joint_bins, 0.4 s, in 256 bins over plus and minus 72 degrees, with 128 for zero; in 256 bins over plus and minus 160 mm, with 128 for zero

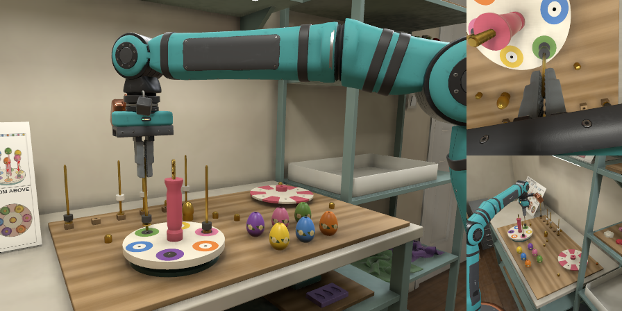R joints -58 12 77 0 91 40, 448 608 177, -1 -1 -100, -30 95 0, 5. Base. Camera -261 583 318, 96 -22 -16, -22 -98 1

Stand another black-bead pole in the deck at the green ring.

128 128 129 128 127 128 0 128 128 128
